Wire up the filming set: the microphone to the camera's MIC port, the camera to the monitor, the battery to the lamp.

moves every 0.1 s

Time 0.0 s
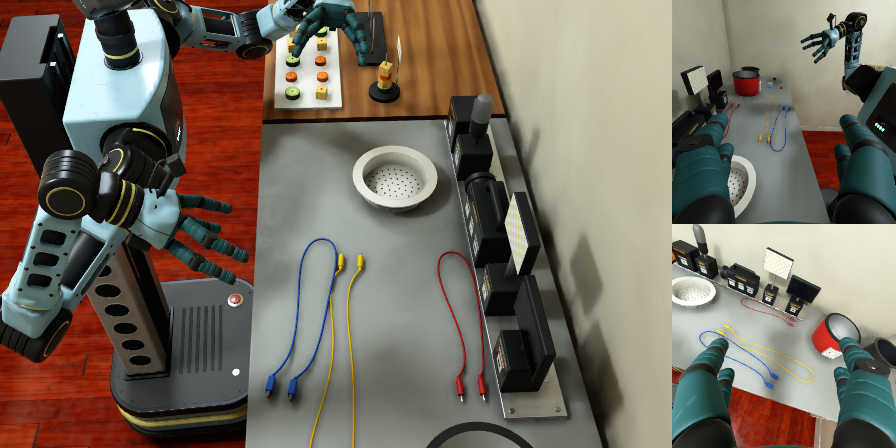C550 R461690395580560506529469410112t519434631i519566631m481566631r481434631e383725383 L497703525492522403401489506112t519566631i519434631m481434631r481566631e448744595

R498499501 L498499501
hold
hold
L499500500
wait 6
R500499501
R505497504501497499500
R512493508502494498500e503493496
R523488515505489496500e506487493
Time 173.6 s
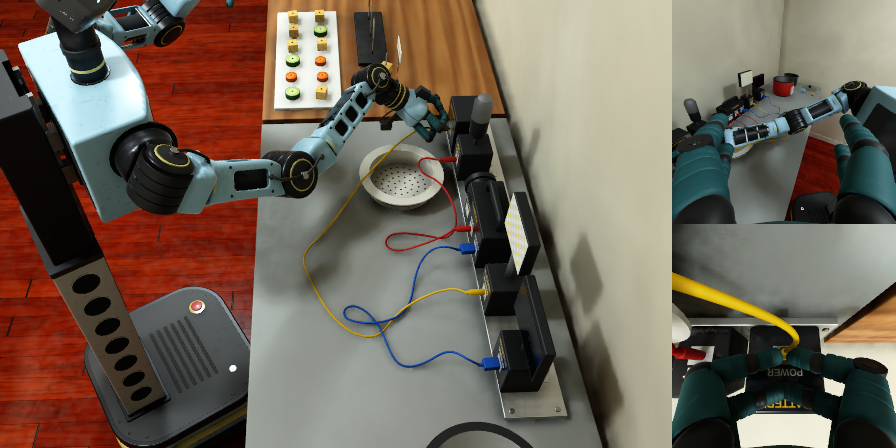C550 R562769541580561503496501600002t519492608i519510609m481505607r481495607e476741476 L463688553536522409409489461112t519566631i519434631m481434631r481566631e395735596

R510500498
hold
hold
hold
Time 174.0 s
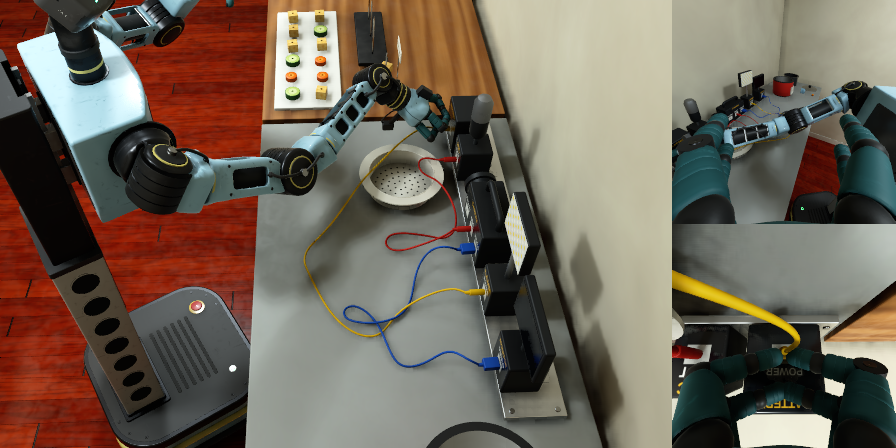C550 R563769541580560503496501600002t519492608i519510609m481505607r481495607e476739476 L463688553536522409409489461112t519566631i519434631m481434631r481566631e395734596

hold
hold
R503500497
R500500497
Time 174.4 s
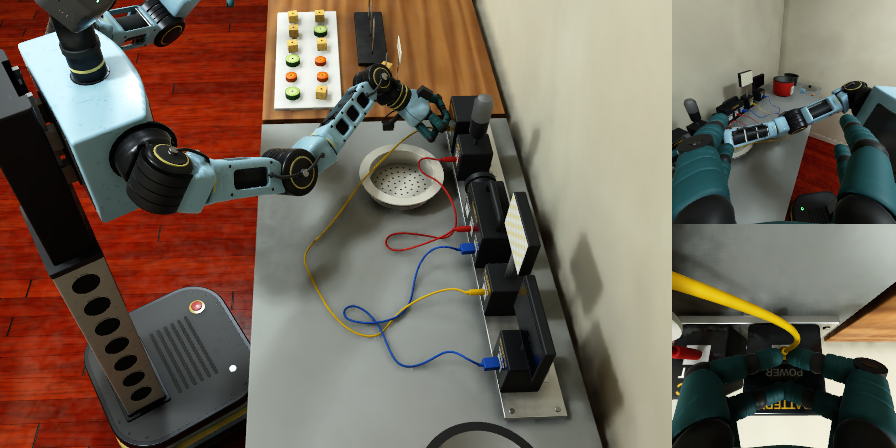C550 R563769541580560503496501600002t519492608i519510609m481505607r481495607e476740476 L463688553536522409409489461112t519566631i519434631m481434631r481566631e395735596

R498500497
R496500497
hold
hold
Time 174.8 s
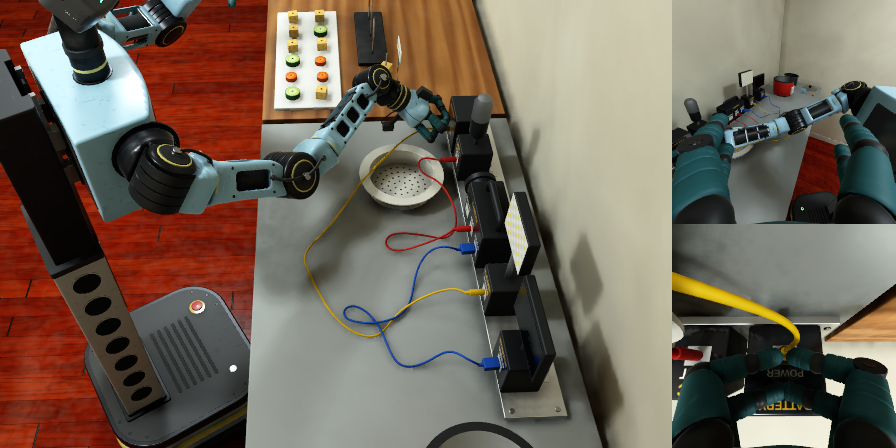C550 R563769541580560503496500600002t519492608i519510609m481505607r481495607e476741475 L464688553536522409409489461112t519566631i519434631m481434631r481566631e395735596

hold
hold
hold
R498499498
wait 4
Rt500510492i500484486m500488488r500513488
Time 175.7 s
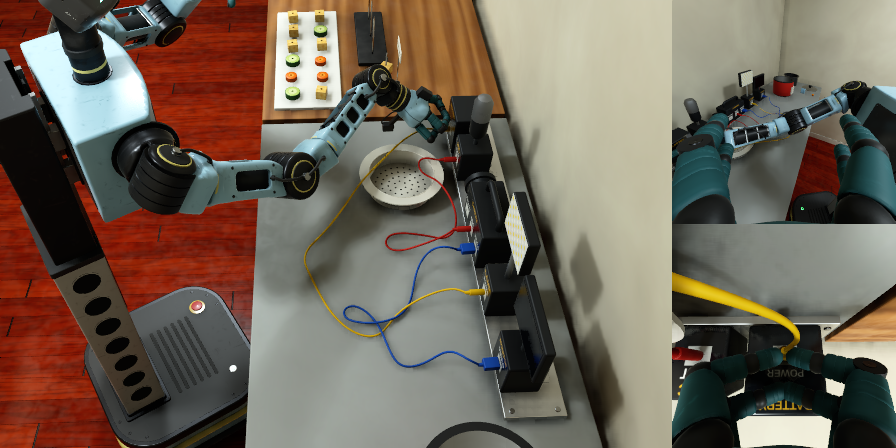C550 R563769541580560503496500600002t519492609i519510609m481505607r481495607e476741475 L464688553536522409409489461112t519566631i519434631m481434631r481566631e395735596

Rt500496499i500499497m500504499r500496499
Rt500484503i500515503m500520504r500480504
Rt500480504i500520504m500523505r500477505
hold
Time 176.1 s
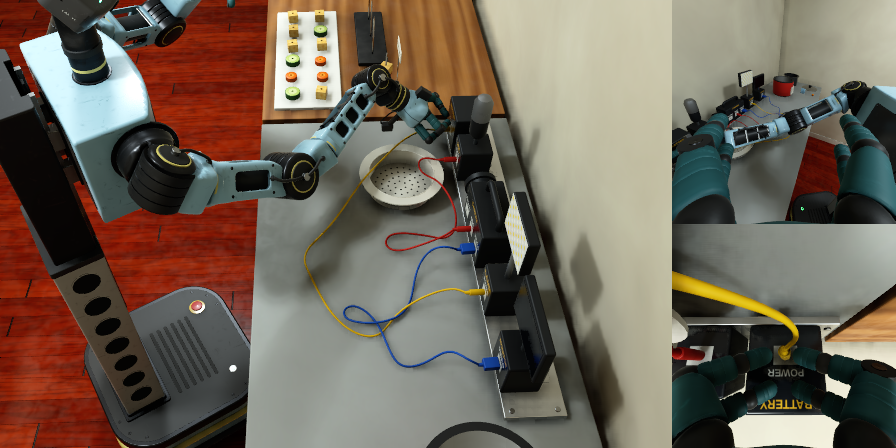C550 R563769541580560503496500600025t519478611i519519611m481519611r481481611e476741475 L463688553536522409409489461112t519566631i519434631m481434631r481566631e395735596

R500499499i500509502
hold
hold
R496496499
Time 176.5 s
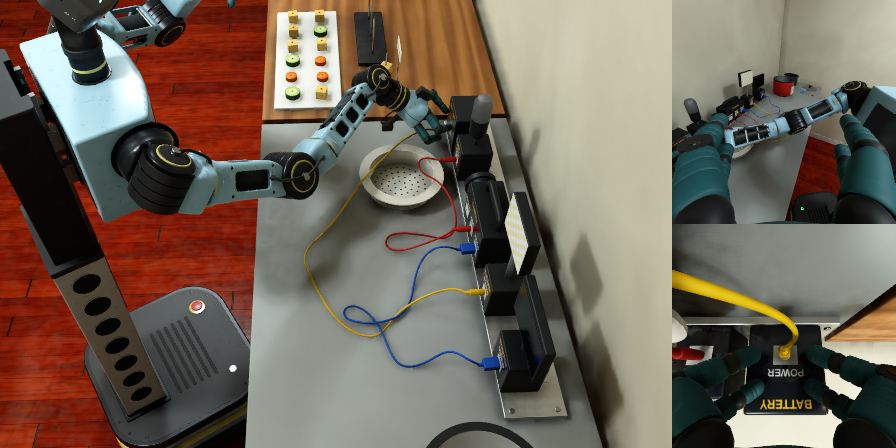C550 R563769541580560503496501600040t519472612i519528612m481528612r481472612e476741475 L463688553536522409409489461112t519566631i519434631m481434631r481566631e395735596

R491492499
R484486498
R478479497500500501500
R471470497500500504500
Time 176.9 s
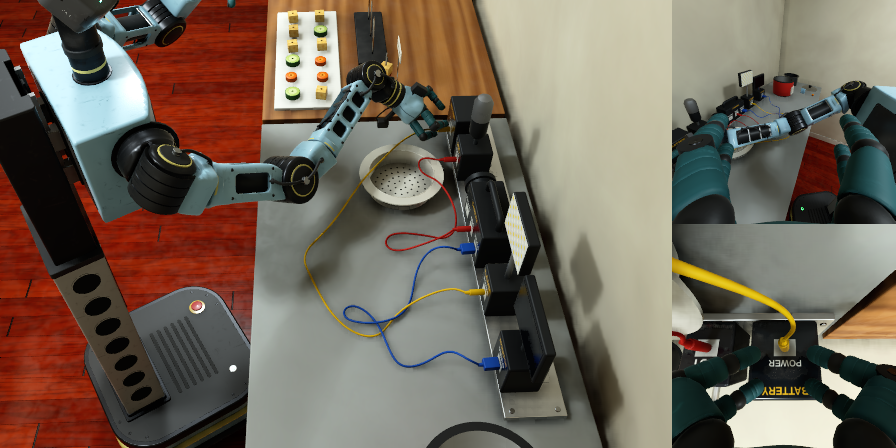C550 R559765541580560503496500600040t519472612i519528613m481528612r481472612e476743474 L464688553536522409409489461112t519566631i519434631m481434631r481566631e395735596

R464463497500500506500
R459457498500500508500
R456456498500500509500
R460461498500500509500
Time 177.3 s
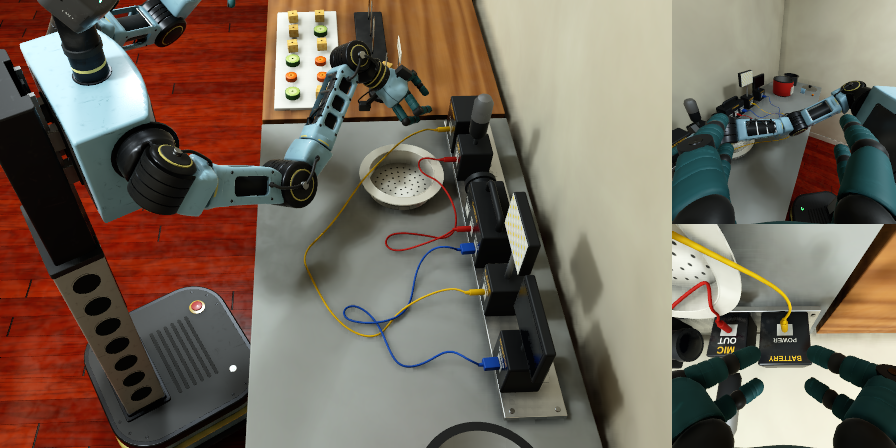C550 R547753540575566503496500600040t519472612i519528613m481528612r481472612e475744473 L464688553536522409408489461112t519566631i519434631m481434631r481566631e395735596

R467468498500501507500
R478478498500501505500
hold
hold
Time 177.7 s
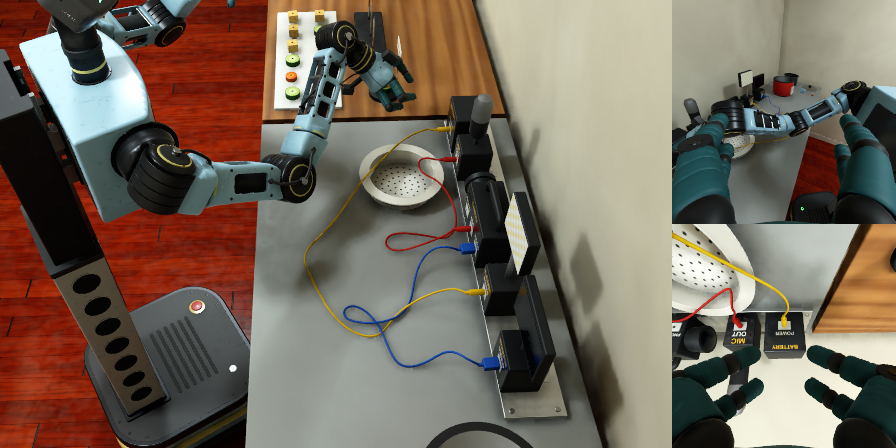C550 R539745540571570503496499600040t519472612i519528613m481528612r481472612e475743475 L463688553536522409408489461112t519566631i519434631m481434631r481566631e395735596

hold
hold
hold
hold
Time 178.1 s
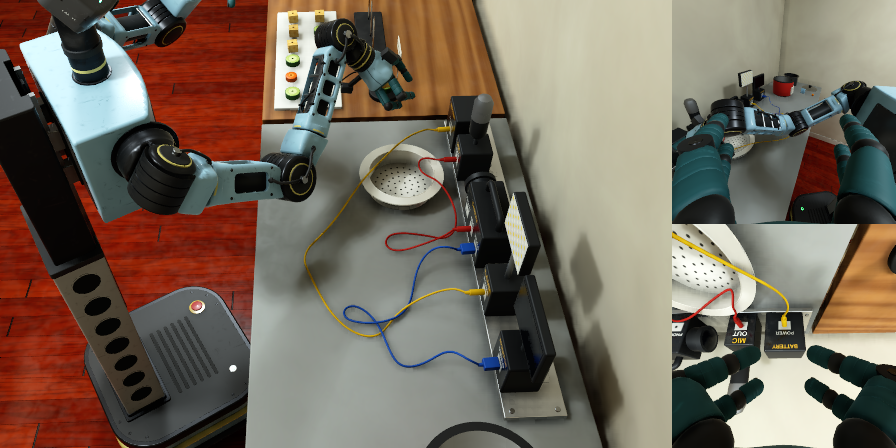C550 R539745540571570503497499600040t519472612i519528613m481528612r481472612e475742476 L464688553536522409409489461112t519566631i519434631m481434631r481566631e395735596

hold
hold
hold
hold
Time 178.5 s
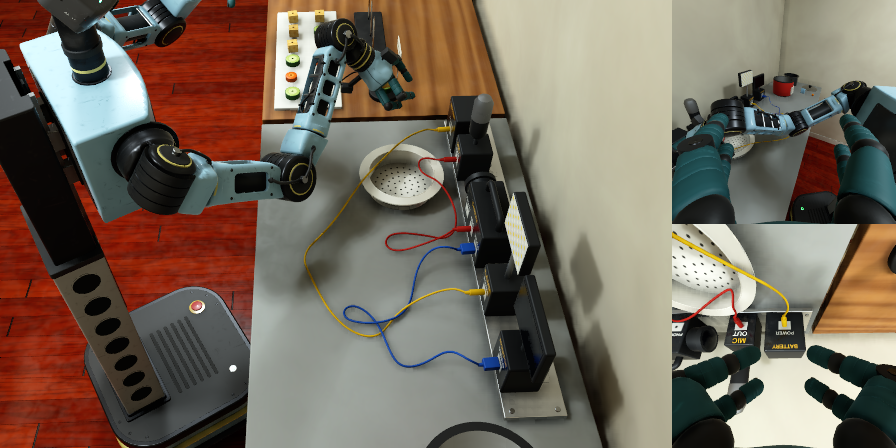C550 R539745540571570503497500600040t519472612i519528613m481528612r481472612e475742476 L464688553536522409409489461112t519566631i519434631m481434631r481566631e395735596

done
